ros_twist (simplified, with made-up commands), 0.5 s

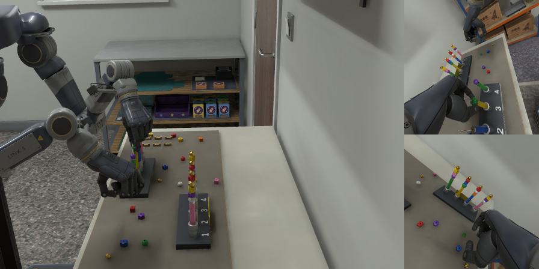R 423 -318 890, 0 0 -100, 100 1 0, 14, tips 17 26 106, 17 68 108, 7 44 74, -10 40 66, -21 39 59. L 414 -23 897, 0 0 -100, -50 86 0, 4, tips 15 -35 124, 15 -64 125, 7 -44 65, -10 -42 58, -21 -41 52. Base. Camera 631 -1271 1462, -1 92 -39, 100 0 -3

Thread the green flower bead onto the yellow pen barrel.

right_twist: {linear: {x: 0.000, y: 0.000, z: 0.000}, angular: {x: 0.00, y: 0.00, z: 0.00}}
right_gripper: {position: 0.014}
right_thumb: {thumb_x: 0.000, thumb_y: 0.000, thumb_z: 0.000}
right_index: {index_x: 0.000, index_y: 0.000, index_z: 0.000}
right_middle: {middle_x: 0.000, middle_y: 0.000, middle_z: 0.000}
right_ring: {ring_x: 0.000, ring_y: 0.000, ring_z: 0.000}
right_little: {little_x: 0.000, little_y: 0.000, little_z: 0.000}
left_twist: {linear: {x: 0.000, y: 0.000, z: 0.000}, angular: {x: 0.00, y: 0.00, z: 0.00}}
left_gripper: {position: 0.011}
left_thumb: {thumb_x: 0.000, thumb_y: 0.018, thumb_z: 0.000}
left_index: {index_x: -0.002, index_y: -0.008, index_z: 0.000}
left_middle: {middle_x: 0.000, middle_y: 0.002, middle_z: 0.006}
left_ring: {ring_x: 0.000, ring_y: 0.002, ring_z: 0.007}
left_little: {little_x: -0.001, little_y: 0.002, little_z: 0.004}
cmd_vel: {linear: {x: 0.000, y: 0.000}, angular: {z: 0.000}}
